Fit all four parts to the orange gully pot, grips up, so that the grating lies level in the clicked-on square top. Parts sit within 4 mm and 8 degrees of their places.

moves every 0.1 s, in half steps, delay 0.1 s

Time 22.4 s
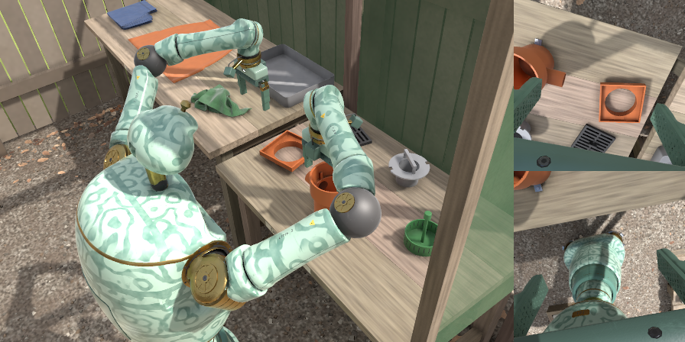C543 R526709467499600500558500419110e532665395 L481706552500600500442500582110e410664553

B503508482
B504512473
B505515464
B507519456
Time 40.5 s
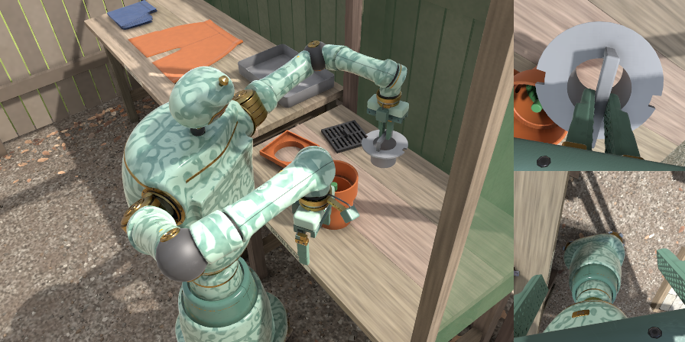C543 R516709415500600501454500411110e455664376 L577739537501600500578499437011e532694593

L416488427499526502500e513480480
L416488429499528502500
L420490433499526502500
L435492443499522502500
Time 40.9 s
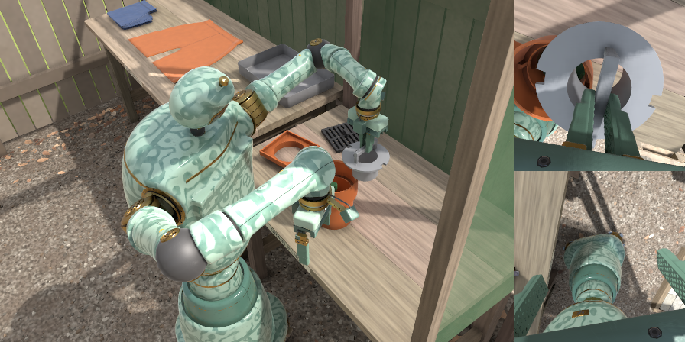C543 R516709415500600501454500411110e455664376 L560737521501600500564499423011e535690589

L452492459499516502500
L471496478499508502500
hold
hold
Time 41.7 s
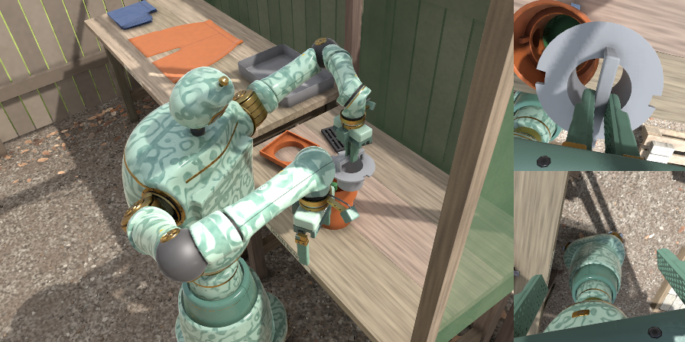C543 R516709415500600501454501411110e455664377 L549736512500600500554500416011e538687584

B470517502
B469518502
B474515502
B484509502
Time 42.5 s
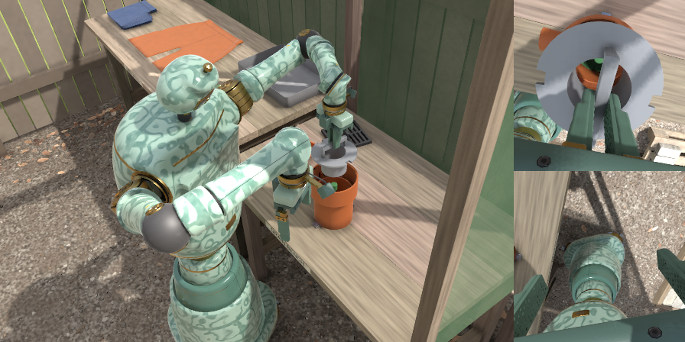C543 R507709431500600501455500411110e446664392 L539736529500600500555500416011e527687600

hold
hold
hold
L501518498
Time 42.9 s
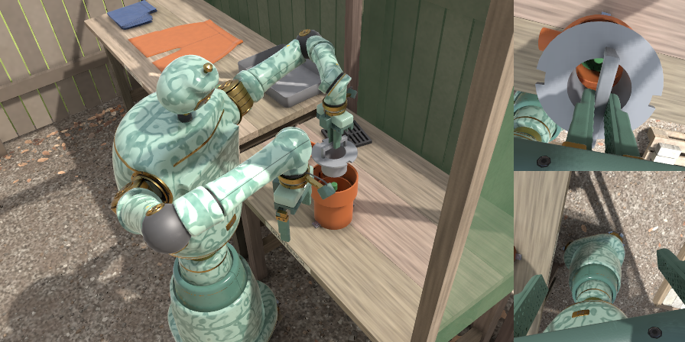C543 R507709431500600501455500411110e446664392 L539736529500600499555500416011e527687600

L500540500502502501500
L500558500
L500566500
L500564500
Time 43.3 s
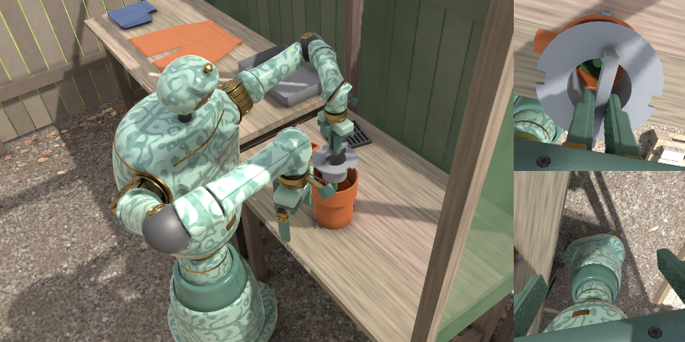C543 R507709431500600501455500411110e446664392 L539744529499600500554501416011e528690600

L499556502
L499540502
L499524502
L499516502
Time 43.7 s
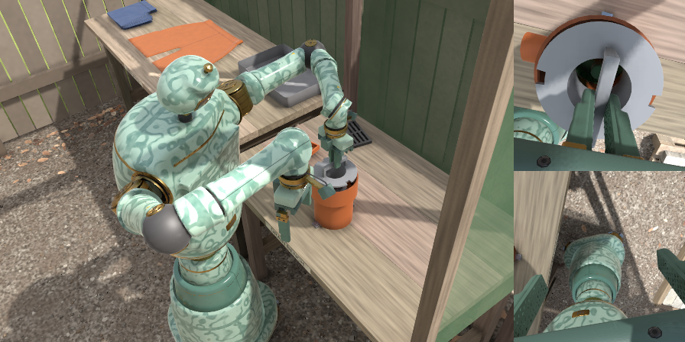C543 R507709431500600501455500411110e446664392 L539757529499600500554500416011e529696600

L497516501
L500518500
L500520500
L500528500
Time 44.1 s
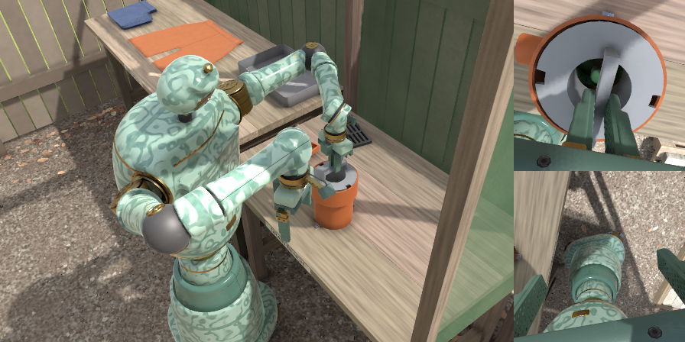C543 R507709431500600501455500411110e446664392 L539761529500600500554500416011e529698600

L503536499
L507540499
L511540497
L506536501
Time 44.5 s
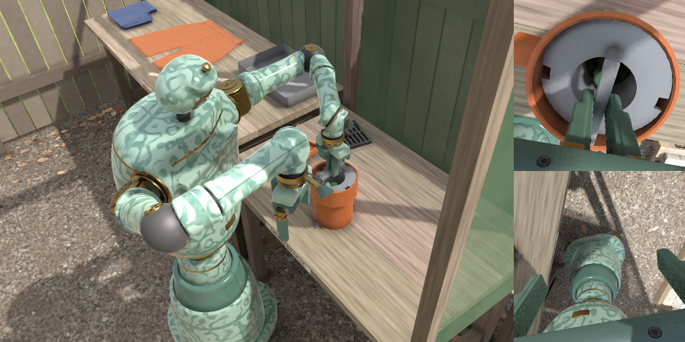C543 R506709431500600500455501411110e446664392 L538766529500600499554499416012e530701600

L507528504
L508528502
L506528501
L506516501
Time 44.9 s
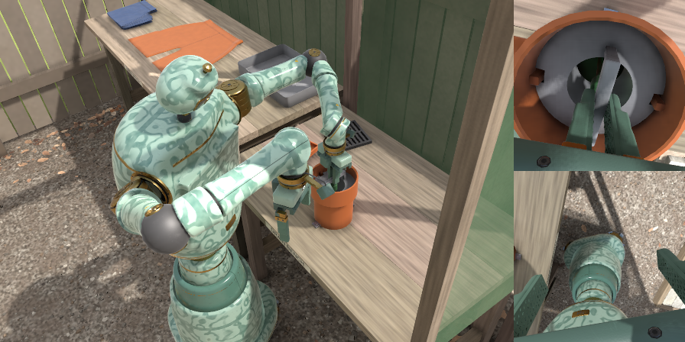C543 R506709431500600501455501411110e446664392 L538774529498600499554500416011e530704599

hold
hold
hold
L502504501504498497523
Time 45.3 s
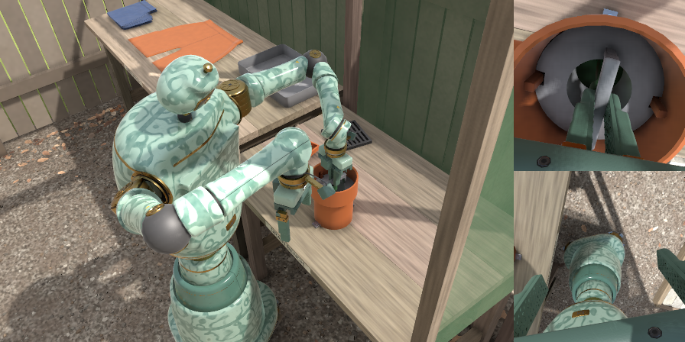C543 R507709431500600501455500411110e446664392 L539775529498600499554500416012e530705599

hold
hold
hold
L500494500
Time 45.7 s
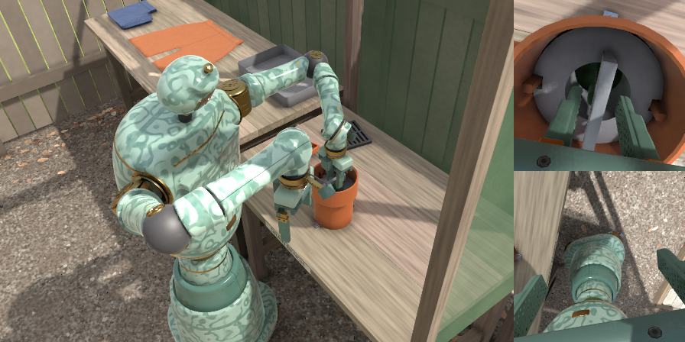C543 R507709431500600501455500411110e446664392 L539776529499600500555501416035e531705599

L500472500
L499444502
L495422509e488464519
L491416522500496500500e480462526
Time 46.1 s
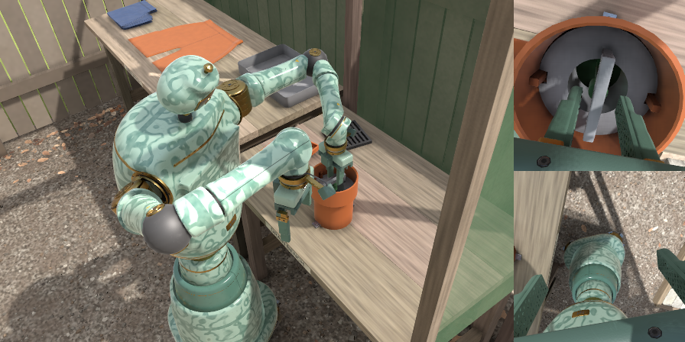C543 R507709431500600501455500411110e446664392 L539770529499600500555501416035e530702600

L483444554500494500500
L476480585500494500500
L472500601499494502500
L471504602499494502500
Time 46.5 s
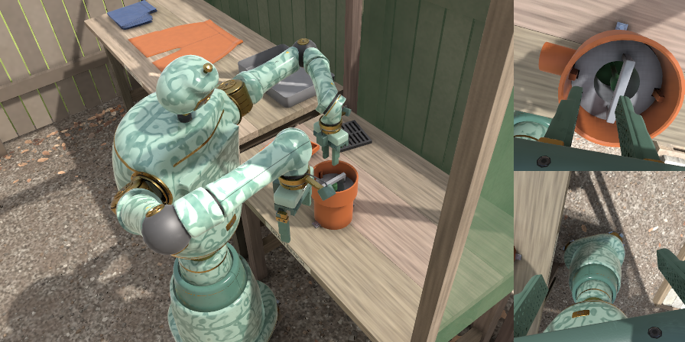C543 R507709431500600501455501411110e446664392 L536758540500600500557500418035e521699611

L471506602502494501500
L471506602502494501500
L469508601502494501500e384542554
L469512601502492501500e385546539
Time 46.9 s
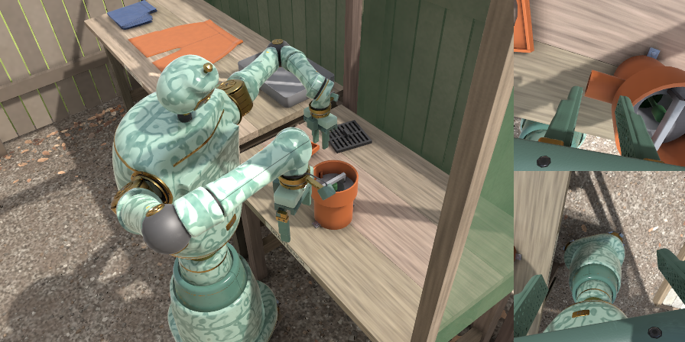C543 R507709431500600501455501411110e446664392 L530759561500600499561499421035e499707627

L472522601502492501500
L472534596502492501500
L474550588502492501500
L477566578502492501500e412548495
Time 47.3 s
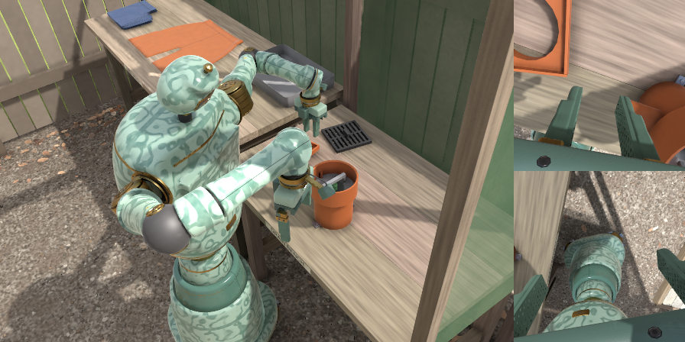C543 R507709431500600501455501411110e446664392 L524763582500600499565499424035e473716634

L481580562503492499500e430554486
L485590546503492499500e446554483
L491596529502492501500e469540486
L494594515502492501500e489516494
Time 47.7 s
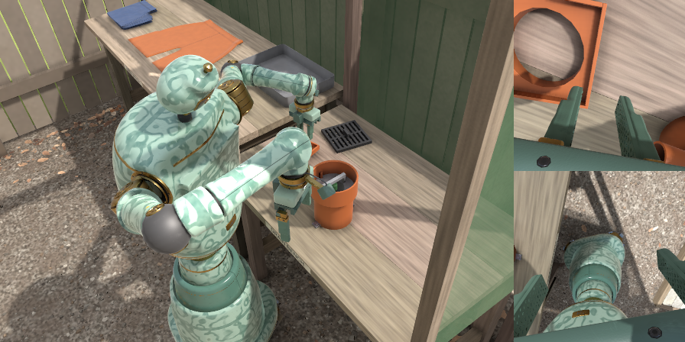C543 R507709431500600501455501411110e446664392 L520780596500600500570500428035e457727631

L496578507e504496502
L498556504501498498500
L499528502501498498500
hold
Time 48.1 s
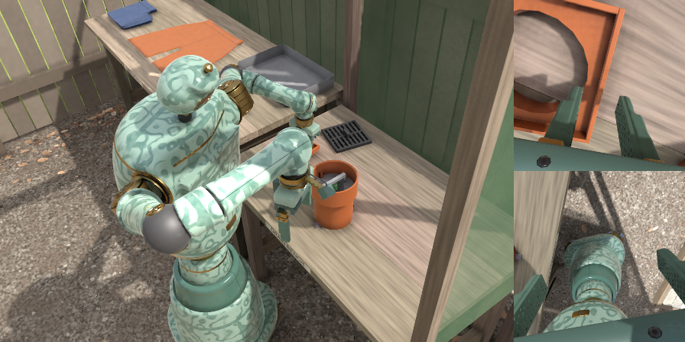C543 R507709431500600501455500411110e446664392 L520797598499600500572500431035e457729631

hold
hold
L500516500
L501534498
